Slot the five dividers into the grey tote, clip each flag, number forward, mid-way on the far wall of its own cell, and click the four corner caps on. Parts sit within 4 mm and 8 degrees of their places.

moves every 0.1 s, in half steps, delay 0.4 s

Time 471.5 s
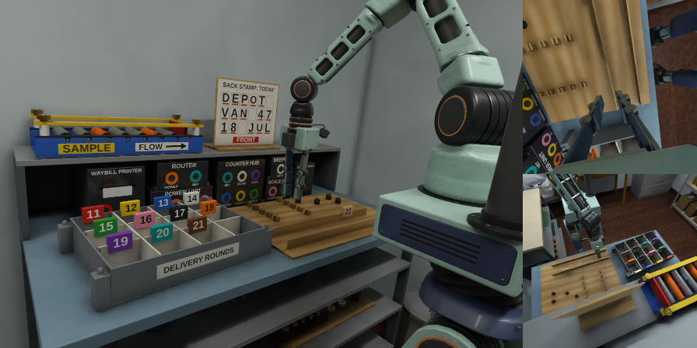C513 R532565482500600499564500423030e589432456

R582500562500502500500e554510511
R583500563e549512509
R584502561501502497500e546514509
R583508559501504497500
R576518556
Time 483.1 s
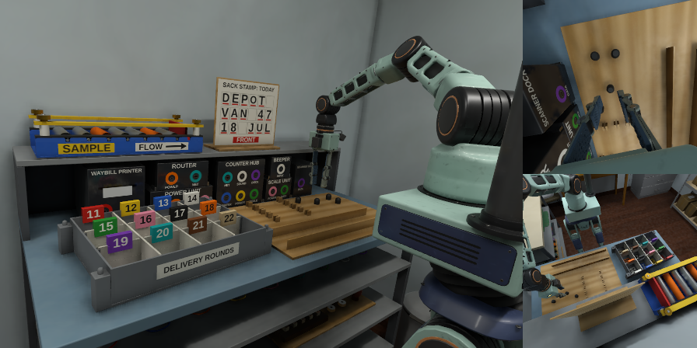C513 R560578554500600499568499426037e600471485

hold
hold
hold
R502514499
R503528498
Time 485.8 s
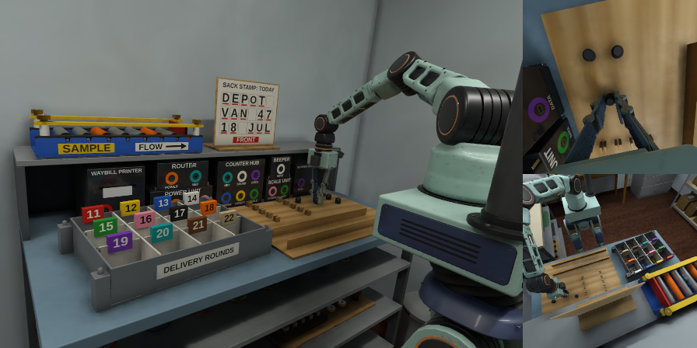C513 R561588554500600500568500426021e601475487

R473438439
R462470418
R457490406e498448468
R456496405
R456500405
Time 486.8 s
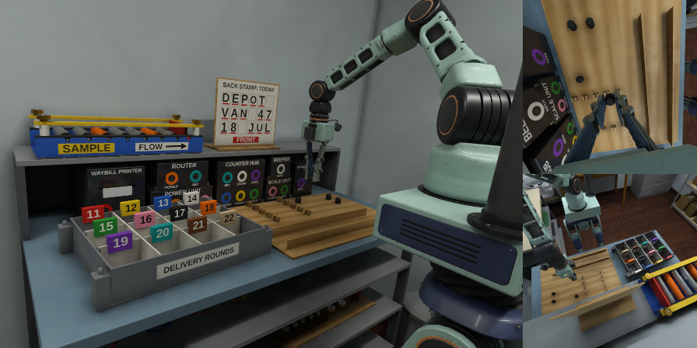C513 R546564522500600501568500427021e598444470

R455500403
R454500406498500501500
R454500406e472484475
R455500403
R455500403
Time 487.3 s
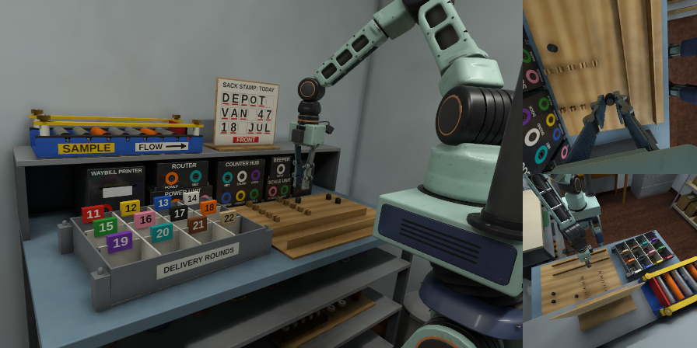C513 R533564496500600501568500427021e590435461

R455500403
R455500408
R457500411
R463502424
R473506439
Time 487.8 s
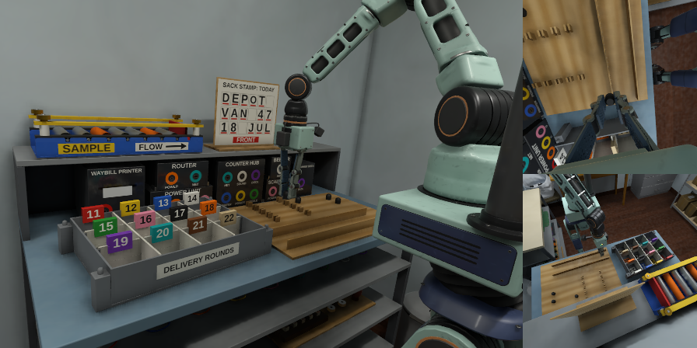C513 R521564469500600500568500426021e580430452

R481516460
R489524479
R495526492
R498524497
R500514500
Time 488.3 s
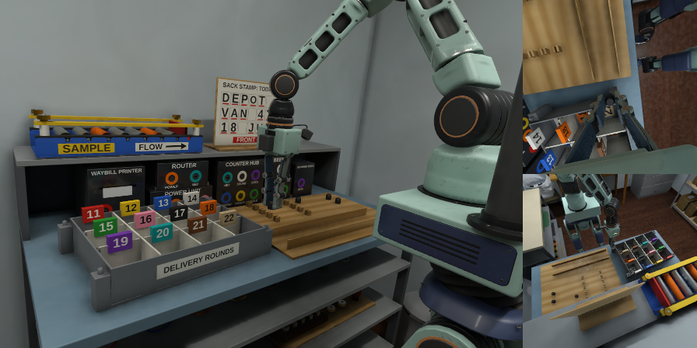C513 R511565448500600500568500427021e570430447

hold
hold
R500500500
hold
hold
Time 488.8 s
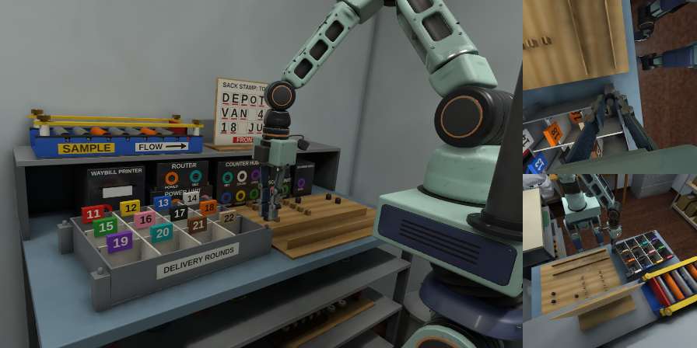C513 R510570446500600500568500427021e566432448

R499504498
R497508495498502501500
R498510497
R500510500
R500512500
R500512500
R498510501
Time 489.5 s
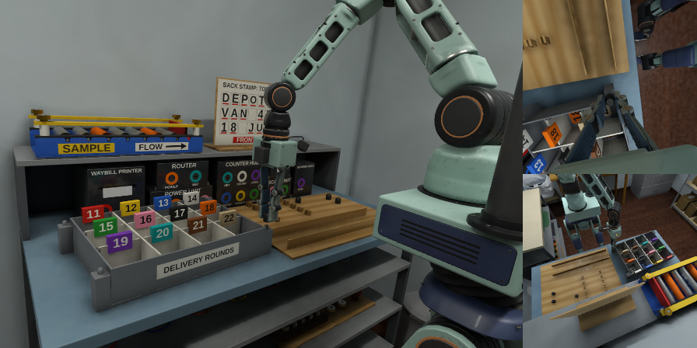C513 R510571445500600499567499426021e565433449

R500510500
hold
hold
hold
R500506500
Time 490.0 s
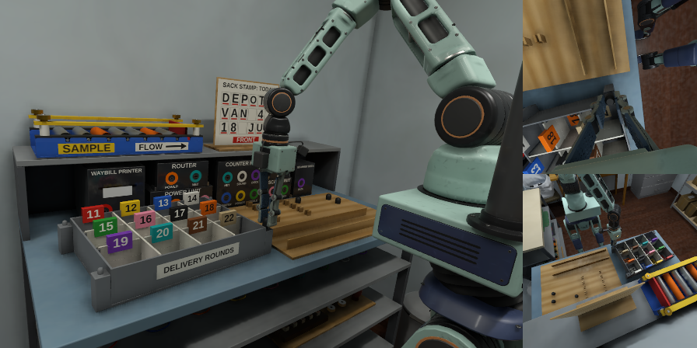C513 R510574445500600499567499426021e563434450

R500512500
R500516500
R500520500
R500522500
hold
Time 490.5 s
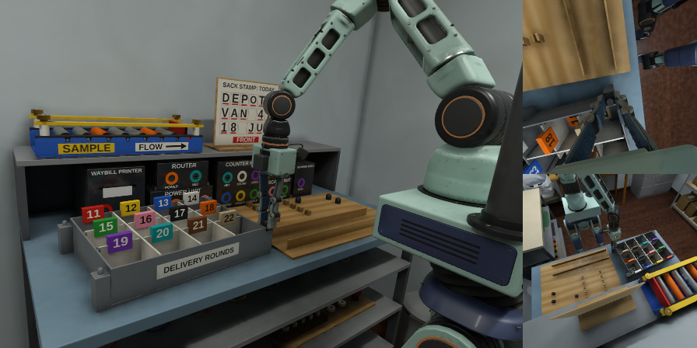C513 R510576445500600499567500426021e563435450

hold
hold
hold
R500508500
R500500500500500500512
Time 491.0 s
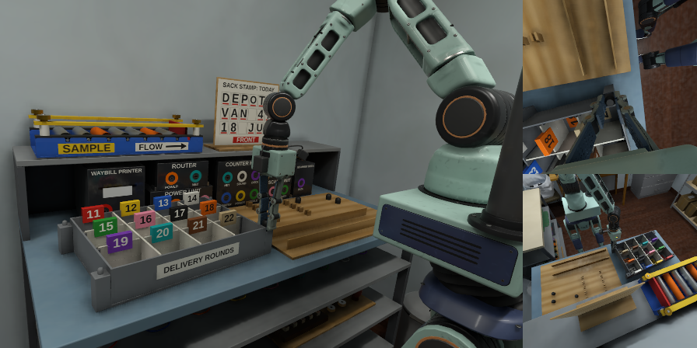C513 R510577445499600499567500426021e562435450

hold
hold
hold
R500496500
R500488500
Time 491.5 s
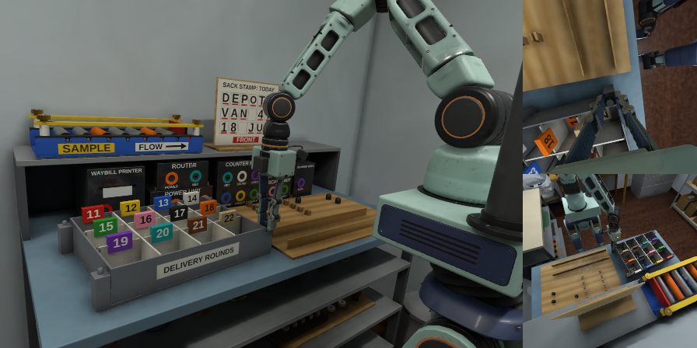C513 R510577445499600499567500426033e562435450

R501480502
R501474502
R500474500
R500484500
hold
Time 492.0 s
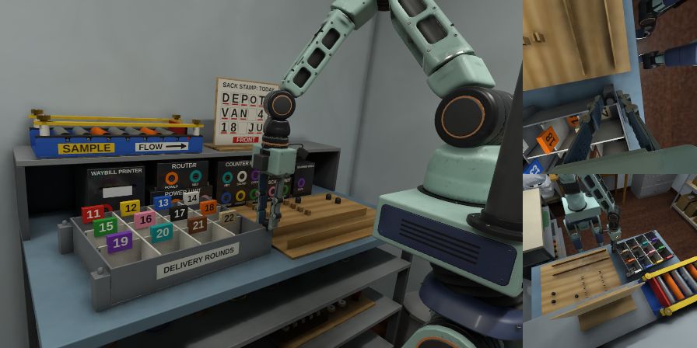C513 R510574445499600499567500426033e564434449

R500500500
R500500500500500500468
hold
hold
hold
hold
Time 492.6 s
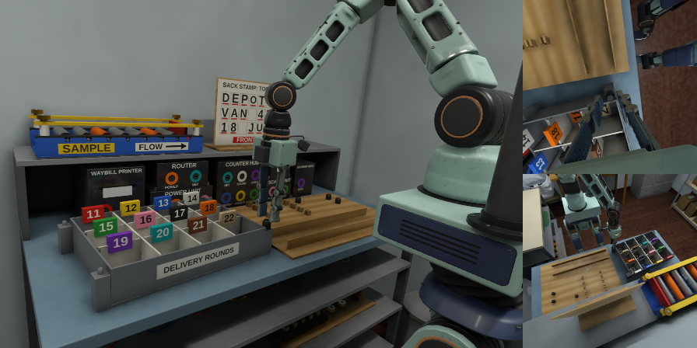C513 R510570446499600499567500426033e566432448

hold
hold
R500506500
R500512500
R500514500
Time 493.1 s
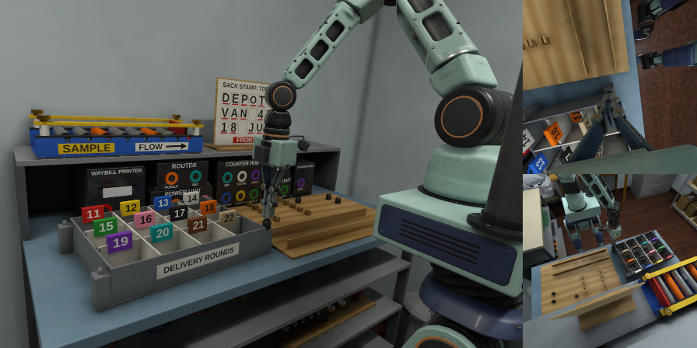C513 R510570446499600499567500426000e566432448

R500514500
R500520500
R500524500
R500524500
hold
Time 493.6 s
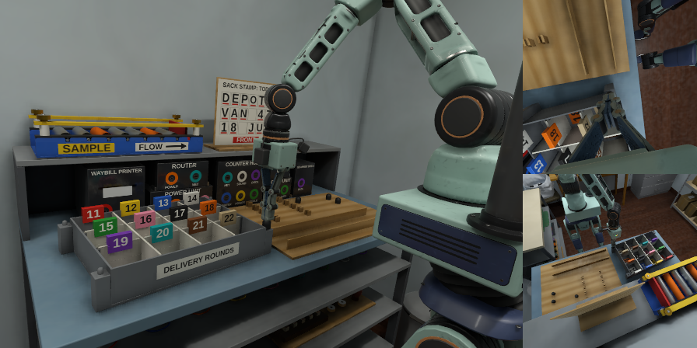C513 R510572446499600499567500426000e565433448

R500524500499500498500
hold
hold
R500514500
R499506498
R499498498e505500504
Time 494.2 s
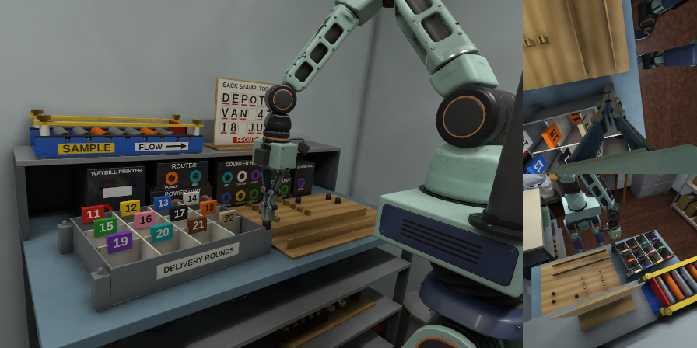C513 R510572446499600500567500426000e565433449

R499492498500500500531e508498505
R501492502
R500496500
hold
hold
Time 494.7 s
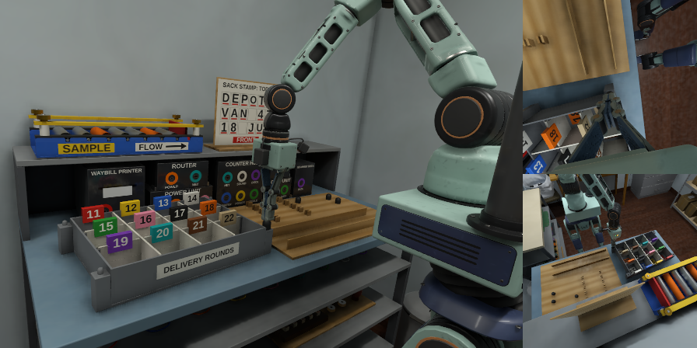C513 R510572445500600499567500426000e566433449

hold
hold
R500508500
R500516500
R500520500
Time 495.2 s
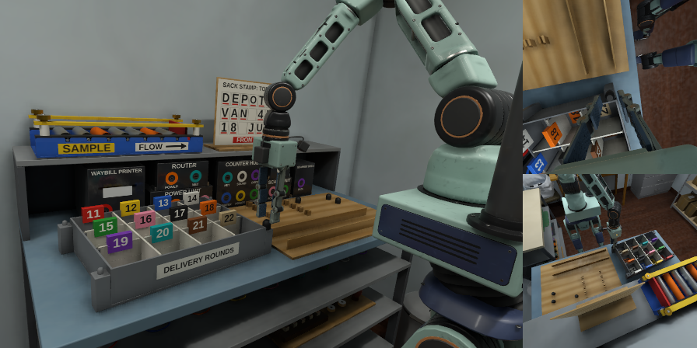C513 R510571445500600499567500426037e566433449

R500518500
R500514500
R498510501
hold
hold
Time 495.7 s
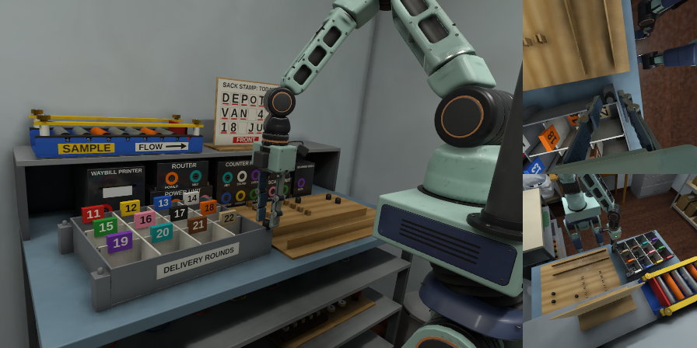C513 R510575445500600499567500426037e564434450

R500500500500500500463
hold
hold
hold
hold
hold
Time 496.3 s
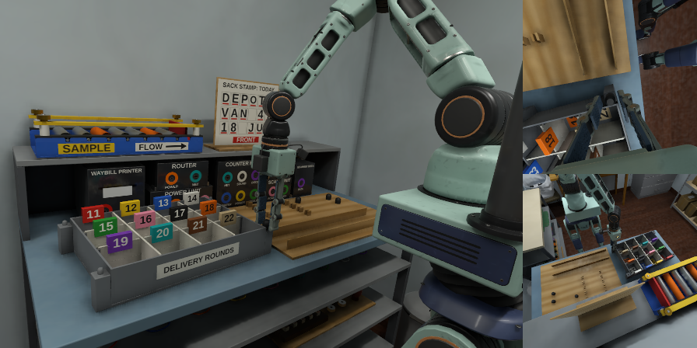C513 R510576445500600499567500426035e563435450

hold
hold
R500498500
R500496500
hold
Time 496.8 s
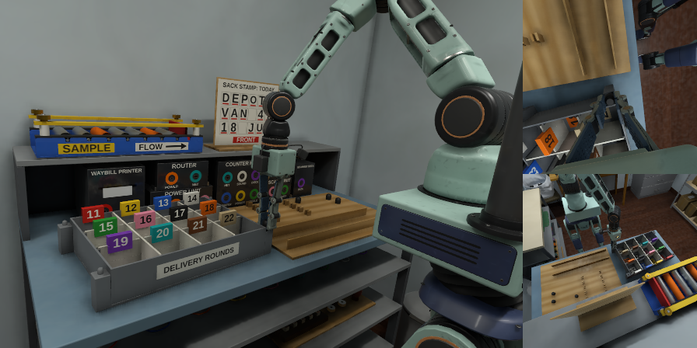C513 R510576445500600499567500426020e563435450

hold
hold
R500500500
hold
hold
hold
R500500500500500500517
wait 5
R500478500
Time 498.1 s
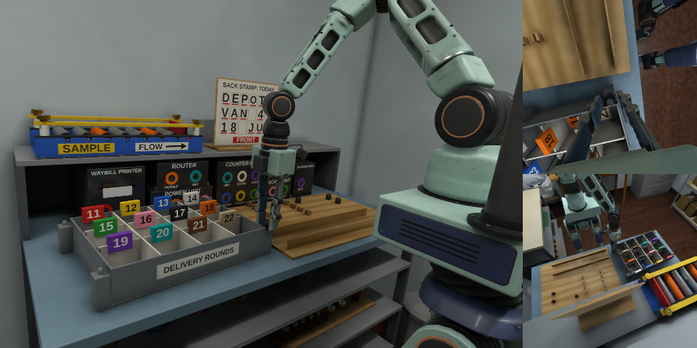C513 R510576445500600499567500426038e563435450

R502456503
R516450521
R528456544
R543472567
R553490583
R555500590
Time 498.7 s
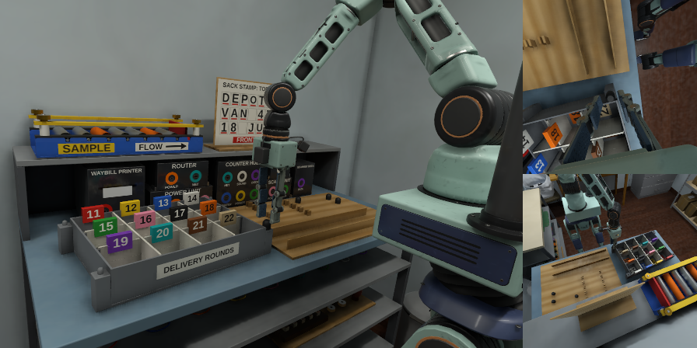C513 R511568447500600500567500426038e569431448

R555502590
R556500588
R557500589
R555500590e546516528
R555500590e544518529
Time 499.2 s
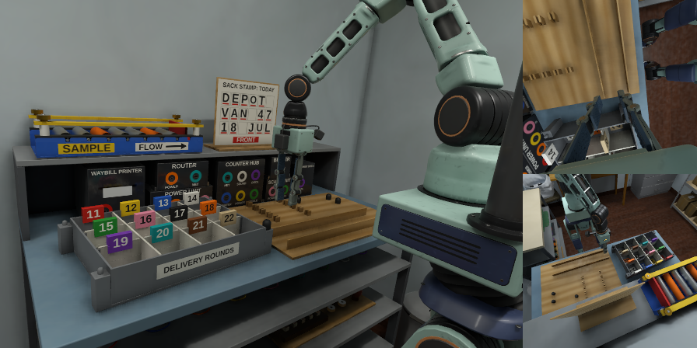C513 R525565470499600499567500426038e583430453

R557502589e541520526
R557500589e539522525
R556500588
R554500589
R554500589
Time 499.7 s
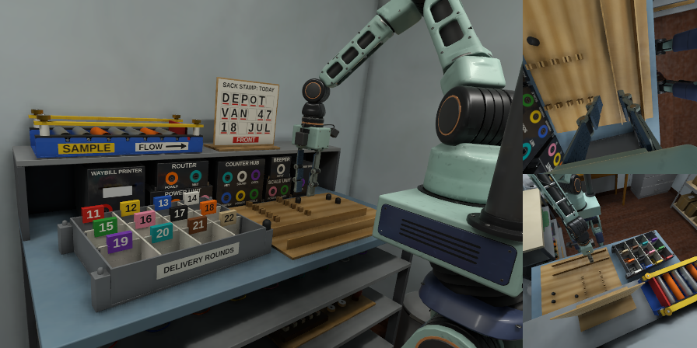C513 R541565495499600499567500426038e596435461

R555500590
R557500589502500499500
R554500589
R554500589
R555500590
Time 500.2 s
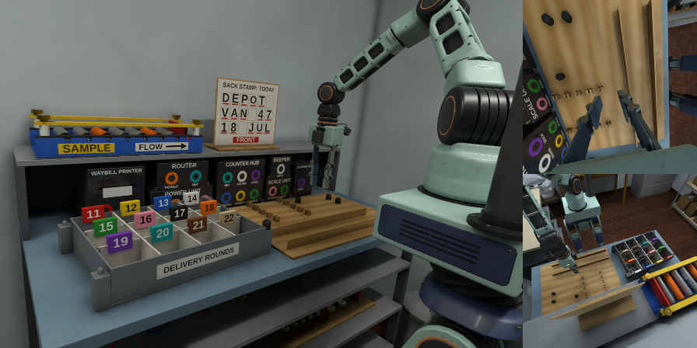C513 R556565520499600499567500426038e606443468

R555500590
R554504589e515556531
R551520584e510566534
R545540574
R527556547
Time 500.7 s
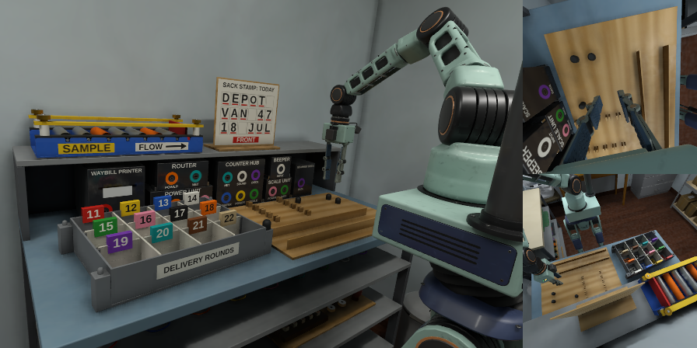C513 R572565545500600499567499426038e611455477

R512564523
R503554508
R498538501
R497518499
hold
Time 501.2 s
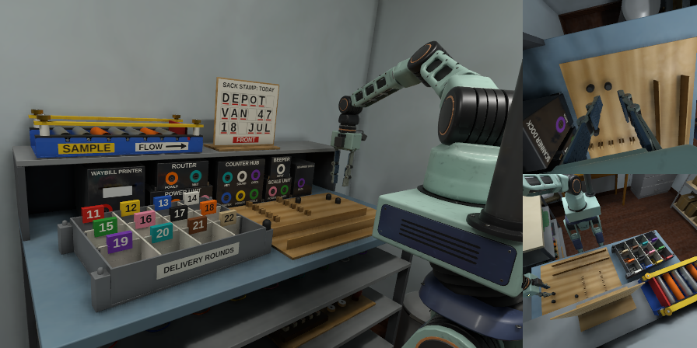C513 R582576560500600499567499426038e612473485

R500500500
hold
hold
R501512502
R504526502
R504534502
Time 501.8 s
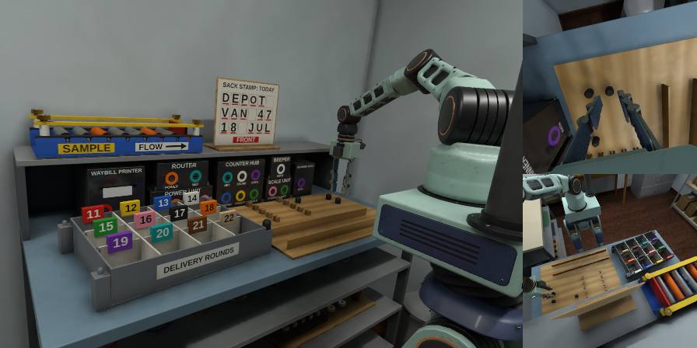C513 R582582561500600500567500426038e611475486

R501532502
R500528500
R500524500
R500514500
hold
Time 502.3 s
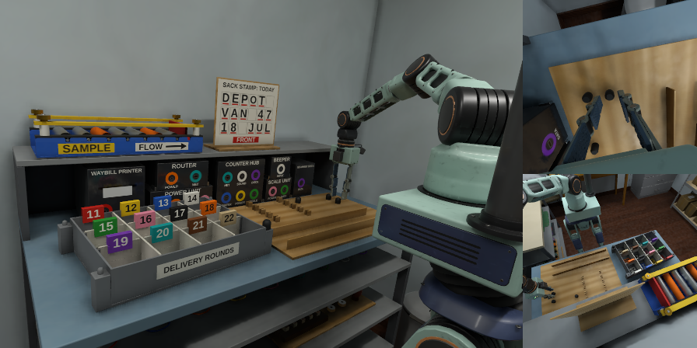C513 R582588561500600499567500426038e611479487

hold
R500500500500500500463
hold
hold
hold
hold
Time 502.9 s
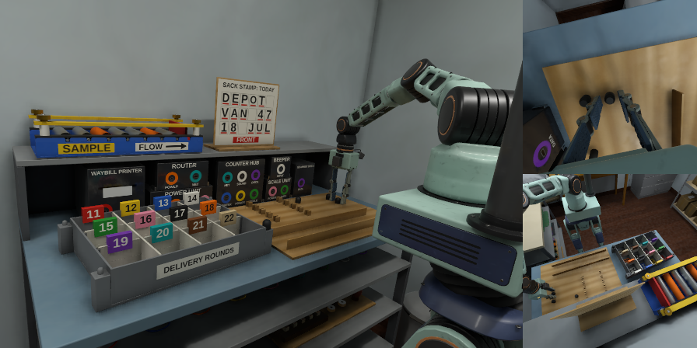C513 R582591561500600500567500426038e611481488

hold
hold
hold
R500480500
R500456500
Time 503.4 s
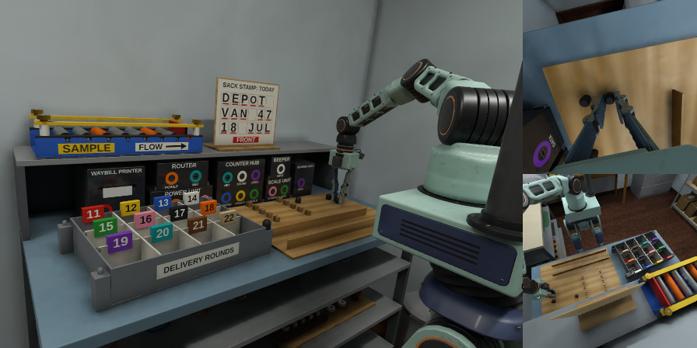C513 R582591561500600500567500426021e611481488

R500432500
R499416498
R488410484
R475412468e506436472
R456438445
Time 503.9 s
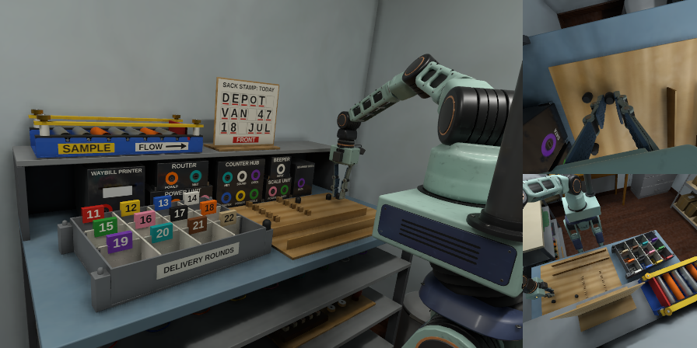C513 R582583561500600500567500426021e611476486

R441470426
R433492417
R434498414
R435500416
R431500414
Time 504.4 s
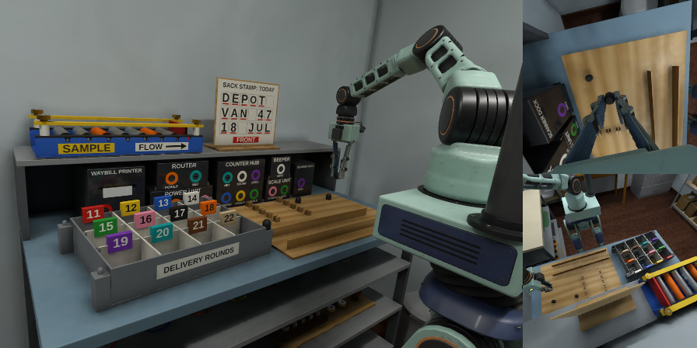C513 R573564550500600500567500426021e611458478

R433500417e474468478
R432500415e473472479
R433502417e468474480
R432500415e464476480
R433500417e463478479
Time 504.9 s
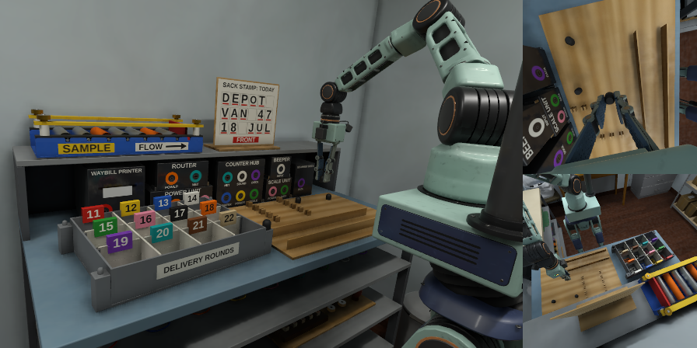C513 R554564526500600500567500426021e604446471

R432500415e460480478
R432500415e458482479
R432500415e457484480
R434500414e455488481
R433500417
